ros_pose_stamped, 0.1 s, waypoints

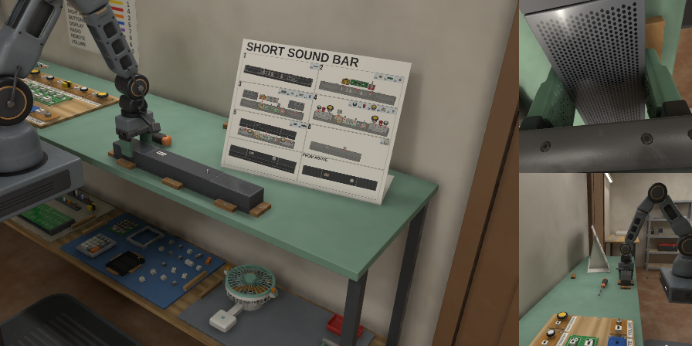R 389 -63 42, -1 0 -100, -100 -2 1, 59. Base. Camera -518 -1152 695, 72 52 -46, 60 -80 4
pose: {position: {x: 0.3890, y: -0.0629, z: 0.0416}, orientation: {x: 0.715, y: -0.699, z: -0.002, w: 0.002}}
gripper: {position: 0.0590}
base: {forward: 0.0000, left: 0.0000, turn_left: 0.000}

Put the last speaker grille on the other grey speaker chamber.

pose: {position: {x: 0.3891, y: -0.0632, z: 0.0476}, orientation: {x: 0.716, y: -0.698, z: -0.001, w: 0.005}}
gripper: {position: 0.0498}
base: {forward: -0.0001, left: 0.0000, turn_left: -0.001}
